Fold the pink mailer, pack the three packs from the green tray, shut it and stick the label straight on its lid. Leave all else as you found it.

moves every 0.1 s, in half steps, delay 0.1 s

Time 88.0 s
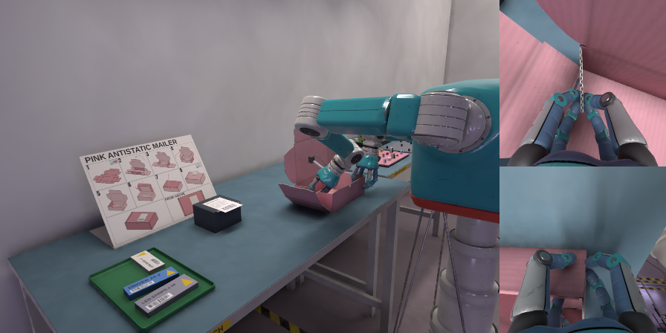C516 R608611557480598492503492400021t500479620i513500618m500513618r476500622e687565585 L556608538443579524475455586000t500505621i509500624m500492622r494500622e547529477

Rt500513494i490498495m498492496r528498484 Lt497476481i470498477m495535466r534499468
Rt500514493i489497494m497491495r529497482 Lt497476481i470498477m495535466r534499468
Ri488497493m497490495r530497481 Lt497476481i470498477m495535465r534499468
Rt500515492i487497492m497489494r531497480 Lt497476481i470498477m495535465r534499468
Rt500516491i486497492m496489494r532497479 Lt497476481i470498477m495535465r534499468
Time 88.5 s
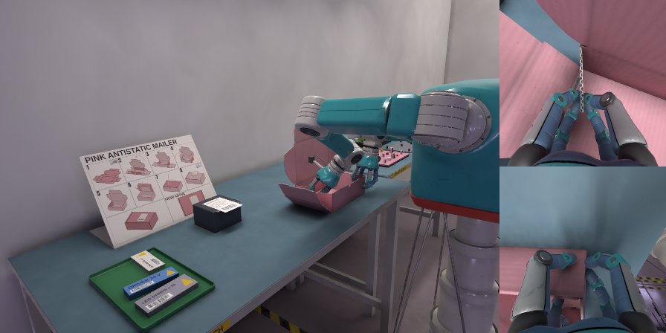C516 R608611557480598492503492400020t500479620i513500618m500513618r476500621e687565585 L556608538443579524475455586000t500505621i509500624m500492622r494500622e547529477

Rt500513493i489498494m498492495r526498485 Lt497476481i470498477m495535465r534499468
Rt500504498i496499498m499497498r510499496 Lt497476481i471498478m495535465r534499468
R502500502503500497500t500499500i501500500m500501500r499500500 Lt497476481i471498478m495535465r534499468
R501498496511502488500t500498500i503500500m500503500r498500500 Lt497476481i471498478m495535465r534499468
R500496492521502478500t500497500i504500500m500504501r497500500 Lt497476481i471498478m495535465r534499468
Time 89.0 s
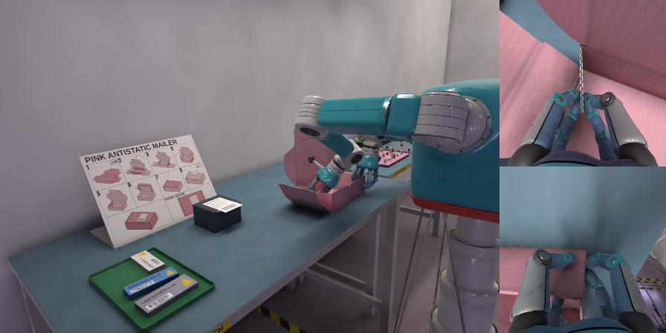C516 R609610556486599497503498400023t500477620i514500618m500514618r472500622e685564585 L556608538443578524475455586000t500505621i509500624m500492622r494500622e547529477

R496500491526502473500t500496501i505500501m500505501r497500500 L498512498t497476481i471498478m495535465r534499468
R493504492526504475500 Lt497477481i471498478m495535465r534499468
R495504495521504480500t500498500 Lt497477481i471498478m495535465r534499468
R497504497514502485500i501500500e461486491 Lt497477481i471498478m495535465r534499468
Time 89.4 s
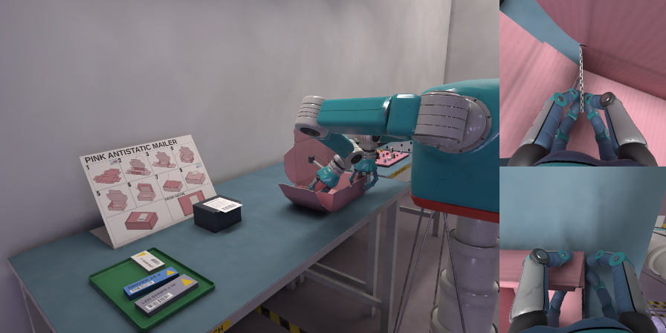C516 R608611555503599515501515401032t500473621i518500619m500518619r469500622e672562583 L556608538443578524475455586000t500505621i509500624m500492622r494500622e547529477

R498502500508500492500 Lt497477481i471498478m495535465r534499468
Lt497477481i471498479m495535465r534499468
Lt497477481i471498479m495535465r534499468
Rt500495502i505500504m500504504r498500501 Lt497477481i471498479m495535465r534499468
Ri497500504m500497504 Lt497477482i472498479m495535465r534499468
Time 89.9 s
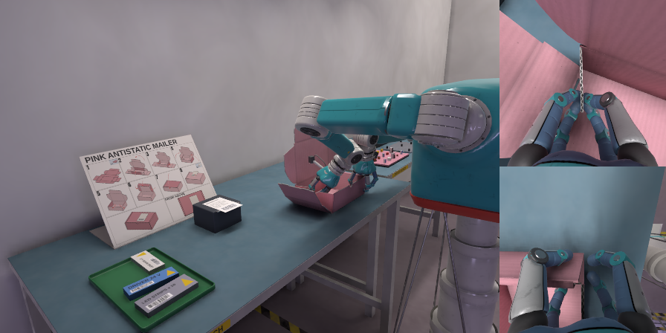C516 R608611556505598517502517402033t500472621i518500619m500518619r469500622e669560582 L556608538443578524475455586000t500505621i509500624m500492622r494500622e547529477

Rt500496502i496500504m500496504 Lt497477481i472498479m495535465r534499468
Rt500499501i499500501m500499501r501500500 Lt497477481i472498479m494536465r534499468
Rt500505499i498500497m500498497r509500498 Lt497477481i472498479m494536464r534499467
Lt497477481i472498479m494536464r534499467
